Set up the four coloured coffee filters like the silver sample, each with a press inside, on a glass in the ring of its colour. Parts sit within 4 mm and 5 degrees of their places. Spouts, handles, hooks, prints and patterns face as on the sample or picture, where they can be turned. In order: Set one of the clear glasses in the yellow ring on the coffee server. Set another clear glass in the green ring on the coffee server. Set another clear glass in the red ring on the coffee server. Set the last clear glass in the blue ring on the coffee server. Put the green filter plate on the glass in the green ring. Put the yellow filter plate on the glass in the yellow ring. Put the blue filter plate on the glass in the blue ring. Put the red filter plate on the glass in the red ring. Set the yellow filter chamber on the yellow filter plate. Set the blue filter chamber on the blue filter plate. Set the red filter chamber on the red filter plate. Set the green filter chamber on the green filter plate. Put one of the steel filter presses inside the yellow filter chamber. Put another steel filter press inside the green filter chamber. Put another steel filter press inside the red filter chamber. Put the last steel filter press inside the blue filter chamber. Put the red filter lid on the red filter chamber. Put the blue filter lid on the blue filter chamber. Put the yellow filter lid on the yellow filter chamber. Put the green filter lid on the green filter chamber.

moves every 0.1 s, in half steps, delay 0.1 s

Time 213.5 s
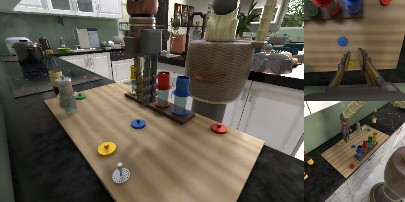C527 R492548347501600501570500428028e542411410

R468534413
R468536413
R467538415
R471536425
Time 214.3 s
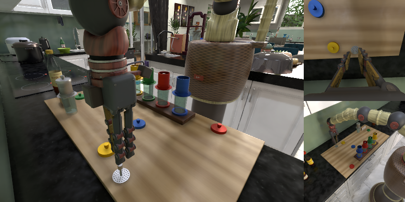C527 R479565312501600501570500428028e535452392

R499506502
hold
hold
hold
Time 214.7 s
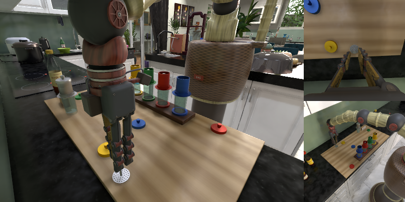C527 R479567311500600500570500428028e535456391

R501504504
R501510504
R503514505
R503510505500500500472
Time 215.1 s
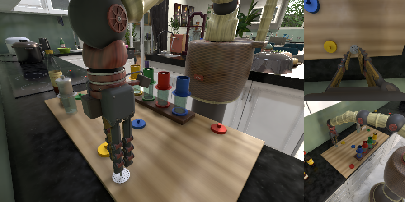C527 R479569311500600500570500428028e535457391

R503506505
R501502504
hold
hold
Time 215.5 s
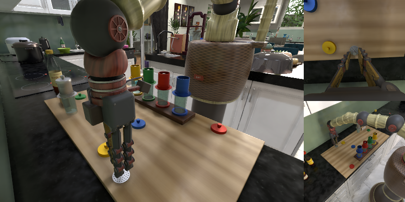C527 R479572311500600501570500428025e535460391

hold
hold
hold
hold
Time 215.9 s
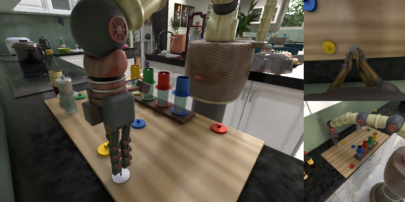C527 R479572311500600501570500428010e535460391

hold
hold
R504494506
hold
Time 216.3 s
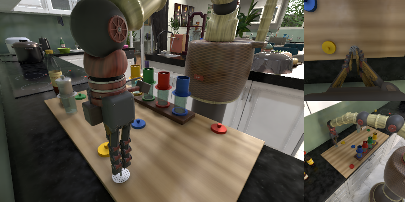C527 R479572311500600501570500428010e535460391

hold
hold
hold
R502482507
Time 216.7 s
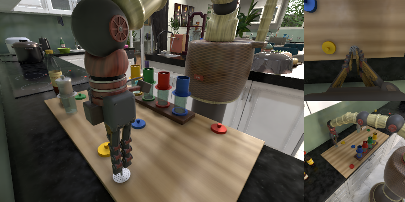C527 R479572311500600500570500428010e535459391

R506468513
R518452529
R531446551
R542440565
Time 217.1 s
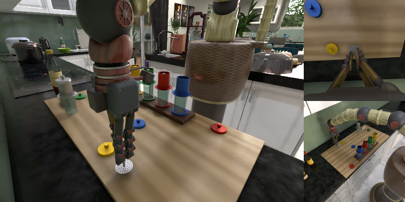C527 R482564317500600500570500428010e537443394

R547444573
R550444576
R551444574
R551444574
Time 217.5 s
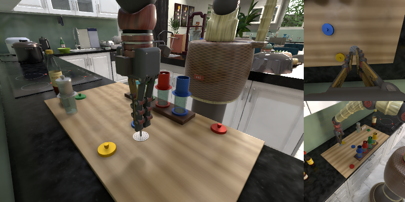C527 R492553330499600499570500428010e541425400

R550444576
R550442578
R550442578
R550442576
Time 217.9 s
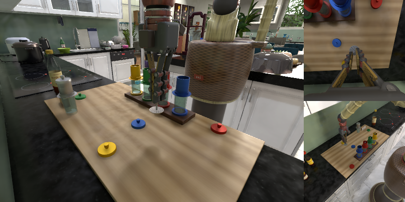C527 R504540348500600499570500428010e551401414

R550442576
R552446577
R552448579
R553450579
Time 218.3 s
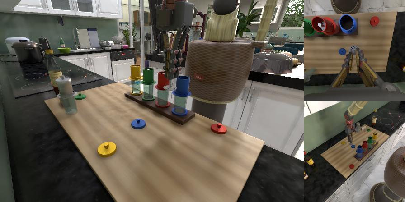C527 R514530363500600499570500428010e558390424

R552454579
R548472575
R542488565
R526504541
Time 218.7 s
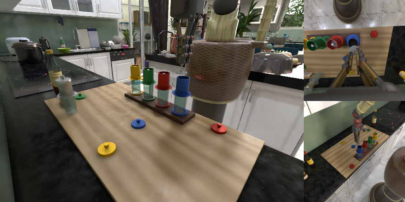C527 R526523381500600499570500428010e568378440

R514516522
R505518510
R501512504
R501502504
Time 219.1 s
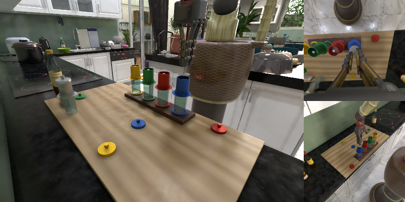C527 R528527383500600500570500428010e568378440

hold
R503496505499500502500
hold
hold
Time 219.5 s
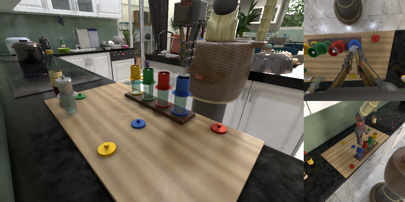C527 R528527383500600500570500428010e568378440

hold
hold
R499496504
R499496504
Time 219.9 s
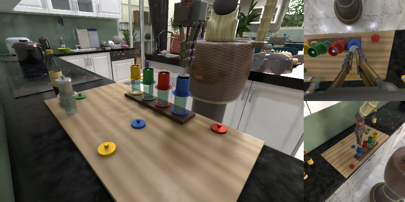C527 R528527383500600500570501428010e568378439

R499498502
R499498502
hold
hold
R499500502
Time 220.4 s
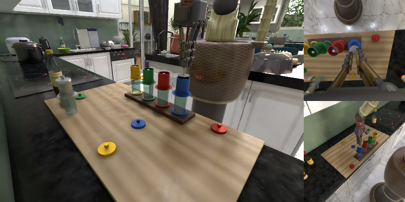C527 R528527383500600500570501428010e568379439

R499504502
R501508503
R501508504
R501504504
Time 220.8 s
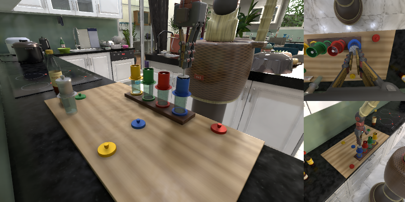C527 R528529383500600500570501428010e568379438

R501502504
hold
hold
hold
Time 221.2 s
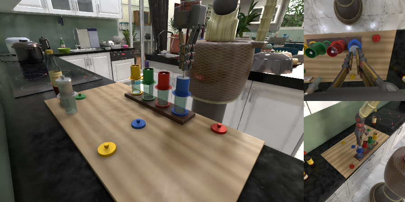C527 R528530383500600500570500428010e567380438

R501506503
R499516502
R499522504
R499520504
R501518503
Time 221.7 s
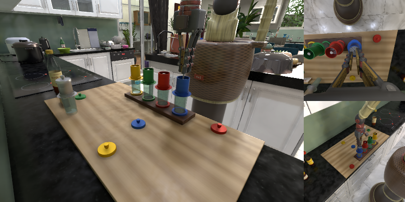C527 R528533383500600501570501428010e566382436

R501514503
R501508503
R499502504
hold
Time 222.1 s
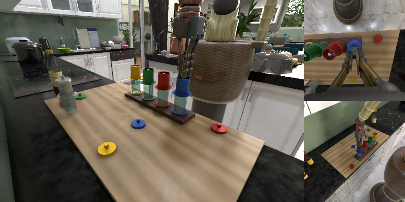C527 R528537383500600500570501428010e565384434

hold
R501498503
hold
hold
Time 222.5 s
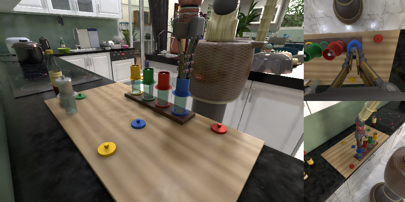C527 R528538383500600500570500428010e564384434

hold
R501494504500500500510
R501494504500500500509
hold
R499496502
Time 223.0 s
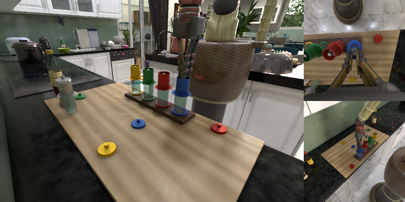C527 R528537383500600500570501428010e565384434

hold
hold
hold
hold
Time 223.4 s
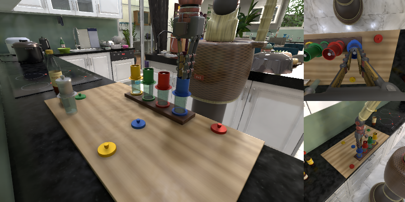C527 R528537383500600501570501428019e565384434

R506486500498500499540
R518476491498500499540
R541476474500500500540
R565482459500500500540
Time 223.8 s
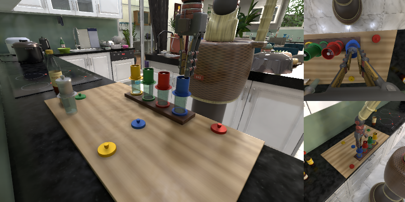C527 R530534381500600500570500428021e566382435

R582490445500500500540
R588502439500500500538
R582528443
R570556454
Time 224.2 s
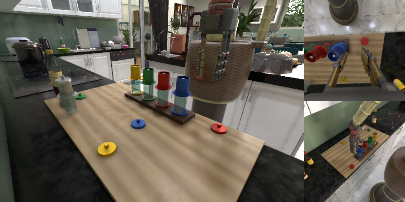C527 R548534368499600500570501428053e574382430

R551582467
R537596477
R523602487
R515600494
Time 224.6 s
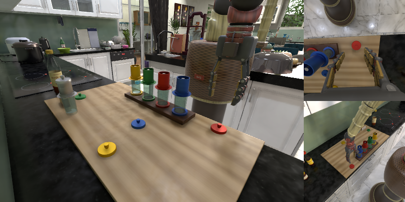C527 R559553360499600501570501428069e577393416

R508582501
R503560503
R499538504
R500526506
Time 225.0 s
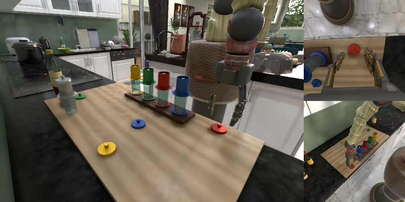C527 R560570359500600501570501428069e575406406

R499512504
hold
hold
R501496503
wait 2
R499504502
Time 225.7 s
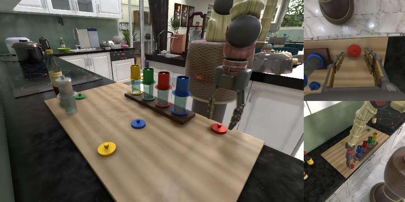C527 R560572360500600500570500428069e574409404

R499514502
R501520504
R501520504
R501518503
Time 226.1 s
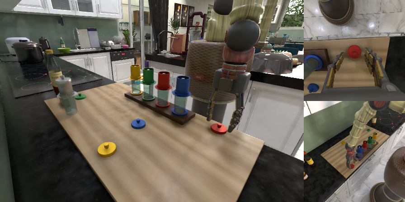C527 R560575359500600500570500428069e574411403

R501514503500500500460
R499506502500500500460
R499502502500500500460
hold
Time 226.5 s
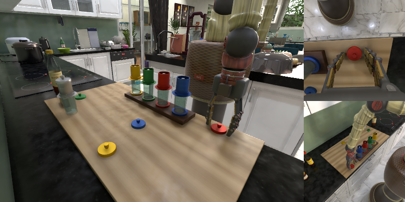C527 R560579359500600501570501428069e573414401

R501498504
R501496504498500499460
R501496504498500499460
R501496503500500500490
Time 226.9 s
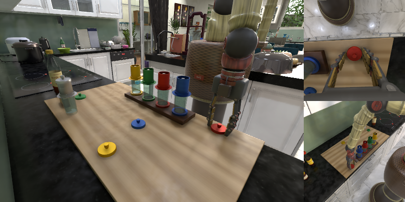C527 R560580359500600500570500428055e573414401

R499496502500500500490
R499498502500500500490
hold
hold
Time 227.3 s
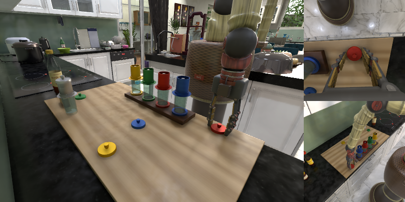C527 R560580359500600500570500428054e573414401

R501480504
R501460504
R499436504
R496422507
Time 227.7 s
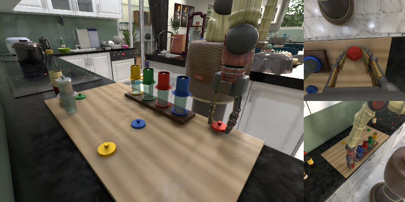C527 R560576360500600500570500428054e574411403

R490406509
R485396514
R476392521
R467396529
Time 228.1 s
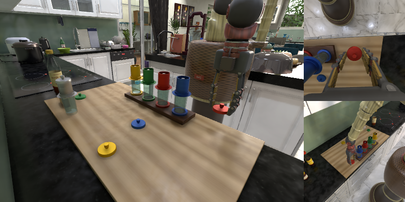C527 R559557361500600499570500428054e575397413

R456408538
R444420547
R432436557
R423454565
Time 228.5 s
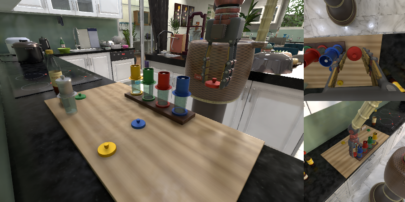C527 R549537369500600499570499428054e575384428

R418474569
R416488573
R416496573
R417500571
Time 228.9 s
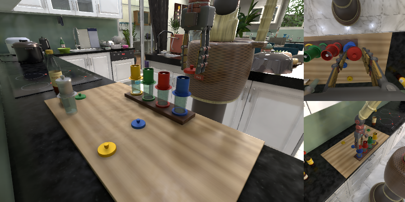C527 R532531383501600500570499428054e569380438

R423504567
R432508557
R452510543
R470510528
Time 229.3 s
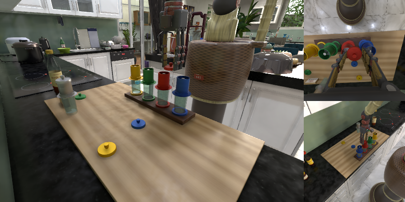C527 R515532398501600500570499428054e560381444

R484510516
R496508507
hold
hold
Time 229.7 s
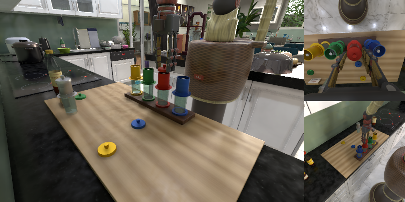C527 R512535400500600501570500428054e558382443

hold
R499504504
R499510504
R499512502
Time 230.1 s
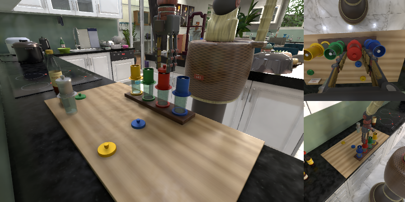C527 R512535400500600500570500428054e558382443

R501510503
R503508505
R503504505
R501502504
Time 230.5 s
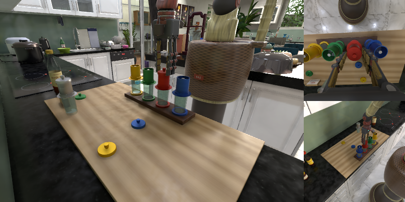C527 R512538400500600500570500428054e556383442

hold
hold
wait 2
R499498502500500500510
hold
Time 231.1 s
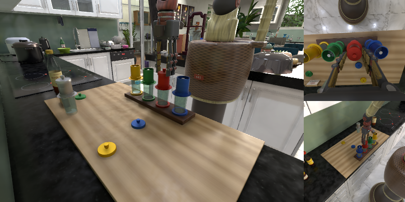C527 R512539400500600500570500428054e556384442

hold
hold
hold
hold
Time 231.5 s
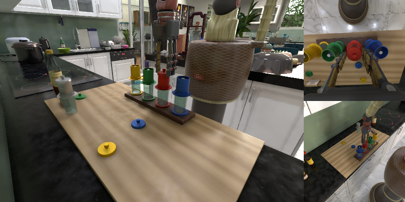C527 R512539400500600501570500428058e556384442

hold
hold
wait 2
R499484502498500499505
R497472497
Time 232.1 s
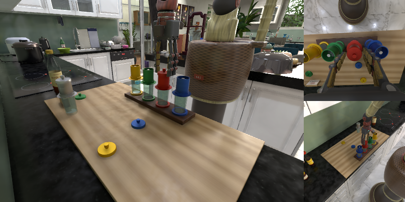C527 R512539400500600501570500428064e556384442

R483470482
R469478462
R452488442
R441496425
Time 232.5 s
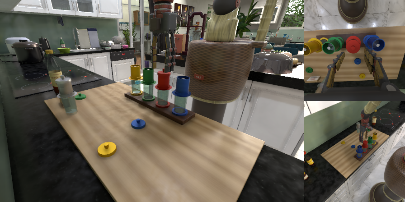C527 R507533394500600500570500428069e556383441

R438508422
R441522425499500502500
R448544436
R457564447
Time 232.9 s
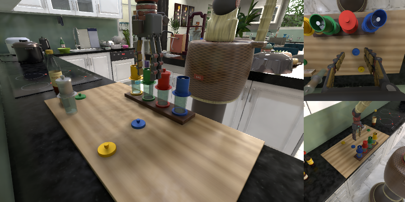C527 R493537376500600501570500428069e547392431

R469582462
R477590473
R486594485
R492588491
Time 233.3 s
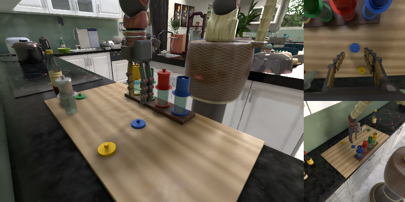C527 R486559367501600501570500428069e536412418

R498568499
R499546502
R501528504
R501520504
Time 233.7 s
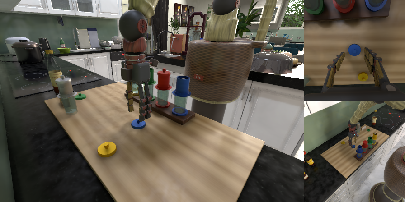C527 R486570367500600501570500428069e533419415

R501508503
hold
hold
hold
R501506503
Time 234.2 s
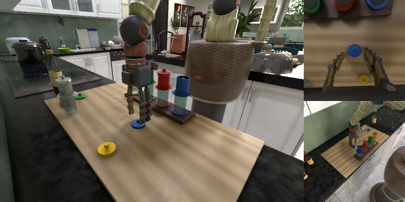C527 R486572367500600500570500428069e533421415

R501514503
R501520503
R499520502
R501518504
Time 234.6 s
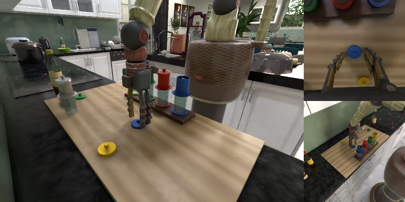C527 R486576367500600500570500428069e532424414

R501514504500500500460
R499506502500500500460
R499502502500500500460
hold
